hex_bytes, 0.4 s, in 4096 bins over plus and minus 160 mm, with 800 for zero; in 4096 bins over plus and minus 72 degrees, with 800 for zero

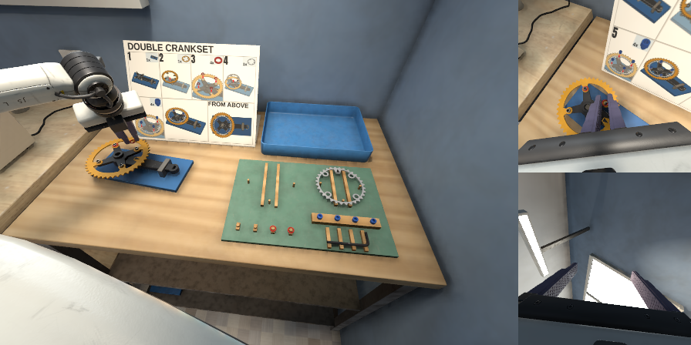R 134 -524 206, -41 -32 85, 15 90 41, 128. L -369 407 504, -24 88 41, 87 0 50, 15. Base. Head 22 48. Camera 1359, 0 74 67, 100 0 0

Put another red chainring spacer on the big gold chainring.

80080080080080080000077A80F8898018E87FDED1800800800800800
